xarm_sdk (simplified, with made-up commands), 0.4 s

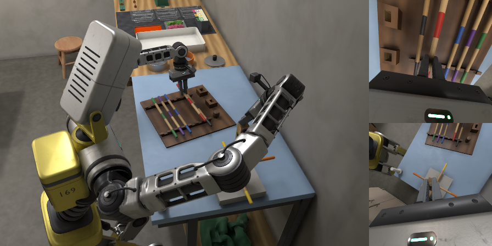R 496 -130 318, -24 48 -84, 89 45 1, 8. L 537 380 72, -1 -21 -98, -100 3 0, 10. Base. Camera -23 -724 1005, 34 66 -68, 89 -45 0
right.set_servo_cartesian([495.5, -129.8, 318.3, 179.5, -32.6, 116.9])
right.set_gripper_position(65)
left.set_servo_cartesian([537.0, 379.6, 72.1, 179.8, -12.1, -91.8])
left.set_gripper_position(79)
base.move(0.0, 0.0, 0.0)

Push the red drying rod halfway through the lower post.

right.set_servo_cartesian([496.4, -130.0, 309.5, 180.1, -32.1, 116.6])
right.set_gripper_position(0)
left.set_servo_cartesian([538.1, 377.9, 76.5, 179.6, -12.1, -91.7])
left.set_gripper_position(2)
